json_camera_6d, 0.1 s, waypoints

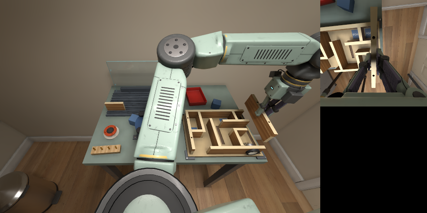R 400 22 492, -1 66 75, 100 7 -5, 11. Base. Head -14 49. Camera 543, 0 -66 -75
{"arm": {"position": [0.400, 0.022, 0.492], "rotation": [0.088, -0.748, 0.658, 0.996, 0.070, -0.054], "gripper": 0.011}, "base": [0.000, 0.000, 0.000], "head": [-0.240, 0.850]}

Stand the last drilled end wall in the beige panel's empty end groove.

{"arm": {"position": [0.422, 0.078, 0.541], "rotation": [-0.005, -0.752, 0.660, 1.000, -0.004, 0.003], "gripper": 0.000}, "base": [0.000, 0.000, 0.000], "head": [-0.228, 0.853]}
